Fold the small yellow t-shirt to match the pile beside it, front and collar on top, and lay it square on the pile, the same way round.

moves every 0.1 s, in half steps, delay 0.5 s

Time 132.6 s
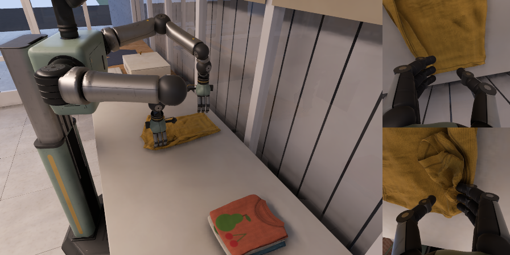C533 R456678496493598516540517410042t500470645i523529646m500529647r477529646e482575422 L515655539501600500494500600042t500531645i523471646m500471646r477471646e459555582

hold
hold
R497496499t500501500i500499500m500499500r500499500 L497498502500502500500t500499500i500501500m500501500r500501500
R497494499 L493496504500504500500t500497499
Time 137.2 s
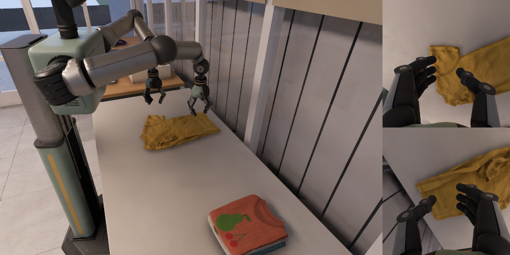C533 R510648518500600499401499483040t500470645i523528646m500528647r477528646e473555457 L447655559501600500598499481040t500530645i523472646m500472646r477472646e416557620

hold
hold
hold
hold
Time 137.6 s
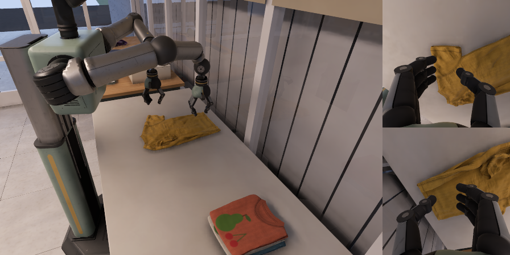C533 R511648518500600500401500485040t500470645i523528646m500528647r477528646e473555457 L447655559501600500598500481040t500530645i523472646m500472646r477472646e416560620

R497498495
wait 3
R498498497 L498498497500502500500
R499498494 L500498496 B500500501
R499498491 L501498494 B500500503
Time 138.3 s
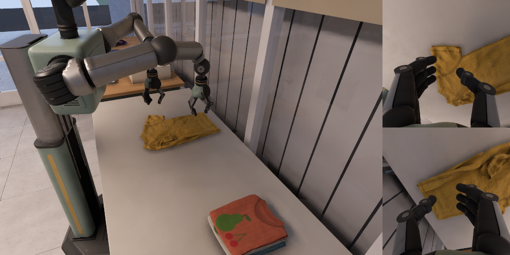C533 R511648518500600500401500485040t500470645i523528646m500528647r477528646e473555456 L447655559500600500598500481040t500530645i523472646m500472646r477472646e416559620

R501498490500502500500 L503498493500502500500 B500500504
R502498487 L505498492 B500500505
R501498483500504500500 L505498490500502500500 B500500507
R500498481500504500500 L507498489500504500500 B500500509
R501498478500504500500 L509498488 B500500510
